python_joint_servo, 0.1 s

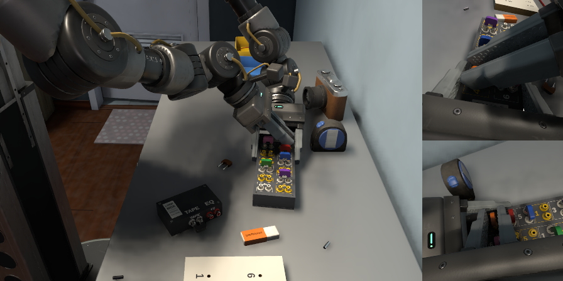R joints 30 -8 -87 56 26 -57 -119, 515 89 60, 69 6 -73, 8 -100 0, 16. L joints 40 13 -94 30 -14 49 -151, 497 71 23, 7 -90 -44, -100 -8 0, 75. Torso joints 945. Camera 538 -611 522, -21 80 -56, 97 24 -3
right.servo_j([0.518, -0.137, -1.522, 0.974, 0.448, -0.992, -2.074])
right.gripper.move(0.016)
left.servo_j([0.699, 0.230, -1.642, 0.527, -0.242, 0.861, -2.642])
left.gripper.move(0.075)
torso.move(0.945)

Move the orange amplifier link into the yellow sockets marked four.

right.servo_j([0.519, -0.139, -1.516, 0.966, 0.439, -0.988, -2.074])
left.servo_j([0.692, 0.198, -1.655, 0.458, -0.231, 0.888, -2.638])
left.gripper.move(0.065)
